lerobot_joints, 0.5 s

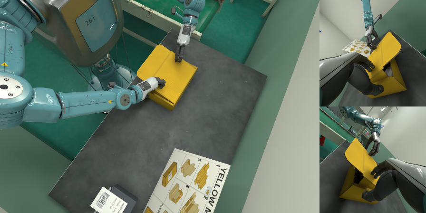R joints 117 41 -142 109 45 7 43, 473 -103 909, 11 26 -96, 35 89 29, 56, tips 15 12 124, 21 84 125, 4 81 125. L joints 38 38 -31 105 80 -66 -37, 479 121 909, 8 -27 -96, -30 91 -28, 57, tips 15 -12 124, 21 -85 125, 4 -82 125. Torso joints 295. Base. Camera 635 -367 1581, -14 30 -94, 86 51 4
{"right_j1.pos": 116.9, "right_j2.pos": 40.5, "right_j3.pos": -142.2, "right_j4.pos": 109.5, "right_j5.pos": 44.6, "right_j6.pos": 7.5, "right_j7.pos": 43.1, "right_grip.pos": 58, "right_thumb_x.pos": 14.6, "right_thumb_y.pos": 11.9, "right_thumb_z.pos": 124.5, "right_index_x.pos": 21.3, "right_index_y.pos": 84.2, "right_index_z.pos": 124.8, "right_middle_x.pos": 4.3, "right_middle_y.pos": 81.5, "right_middle_z.pos": 125.2, "left_j1.pos": 38.0, "left_j2.pos": 37.6, "left_j3.pos": -30.9, "left_j4.pos": 105.2, "left_j5.pos": 80.1, "left_j6.pos": -65.8, "left_j7.pos": -37.1, "left_grip.pos": 59, "left_thumb_x.pos": 14.9, "left_thumb_y.pos": -11.6, "left_thumb_z.pos": 124.0, "left_index_x.pos": 21.0, "left_index_y.pos": -84.6, "left_index_z.pos": 125.4, "left_middle_x.pos": 4.0, "left_middle_y.pos": -82.0, "left_middle_z.pos": 125.5, "t1.pos": 294.5, "forward.pos": 0.0, "left.pos": 0.0, "turn_left.pos": 0.0}

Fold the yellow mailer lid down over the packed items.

{"right_j1.pos": 119.7, "right_j2.pos": 34.5, "right_j3.pos": -146.2, "right_j4.pos": 109.4, "right_j5.pos": 46.1, "right_j6.pos": 4.7, "right_j7.pos": 46.3, "right_grip.pos": 56, "right_thumb_x.pos": 14.7, "right_thumb_y.pos": 11.6, "right_thumb_z.pos": 124.5, "right_index_x.pos": 21.2, "right_index_y.pos": 79.4, "right_index_z.pos": 125.9, "right_middle_x.pos": 4.3, "right_middle_y.pos": 81.6, "right_middle_z.pos": 125.2, "left_j1.pos": 40.4, "left_j2.pos": 37.3, "left_j3.pos": -34.4, "left_j4.pos": 105.6, "left_j5.pos": 75.2, "left_j6.pos": -69.0, "left_j7.pos": -33.1, "left_grip.pos": 58, "left_thumb_x.pos": 14.9, "left_thumb_y.pos": -11.3, "left_thumb_z.pos": 124.0, "left_index_x.pos": 21.0, "left_index_y.pos": -81.2, "left_index_z.pos": 125.4, "left_middle_x.pos": 4.1, "left_middle_y.pos": -82.1, "left_middle_z.pos": 125.4, "t1.pos": 294.4, "forward.pos": 0.0, "left.pos": 0.0, "turn_left.pos": 0.0}
